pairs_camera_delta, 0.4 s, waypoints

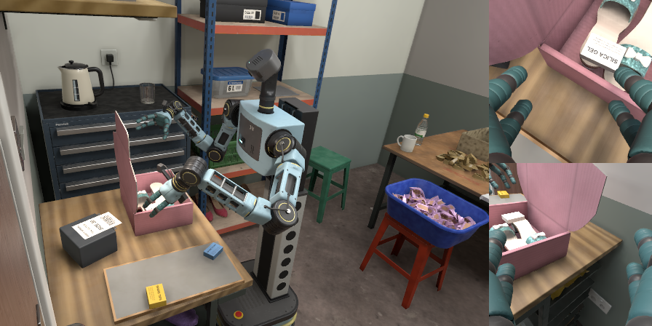R -408 -148 1552, -28 54 -79, -94 -33 10, 112, tips 19 -66 131, 19 66 131, -19 66 131, -19 -66 131. L -282 134 1172, -60 50 62, 51 -35 78, 78, tips 18 47 131, 19 -47 131, -19 -47 131, -19 47 131. Base. Camera 823, 9 -89 -45

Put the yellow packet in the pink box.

R: position x=+0 y=+0 z=+0 rotation rx=+0.0 ry=+0.1 rz=+0.1 | L: position x=+30 y=+83 z=-108 rotation rx=+3.1 ry=-33.2 rz=-17.8 grip=+1 thumb thumb_x=+0 thumb_y=+0 thumb_z=+0 index index_x=+0 index_y=+0 index_z=+0 middle middle_x=+0 middle_y=+0 middle_z=+0 ring ring_x=+0 ring_y=+0 ring_z=+0 | base forward=+0 left=+0 turn_left=+0.0
